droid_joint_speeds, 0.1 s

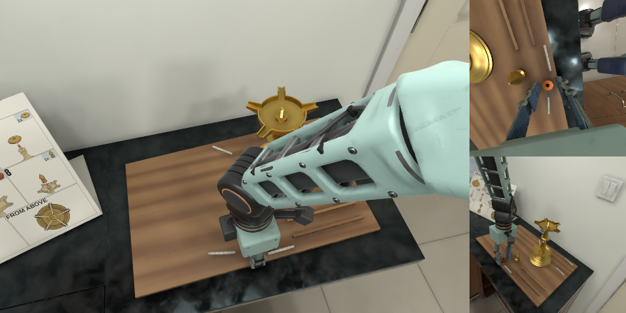R joints 21 30 40 128 -35 33 -52, 392 89 35, 1 0 -100, -99 -13 -1, 42. Torso joints 337. Base. Camera 206 119 657, 55 -4 -83, -14 -99 -5

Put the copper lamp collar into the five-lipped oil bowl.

[0.00, 0.00, 0.00, 0.00, 0.00, 0.00, 0.00, 0.93, 0.000, 0.000, 0.000, 0.00]
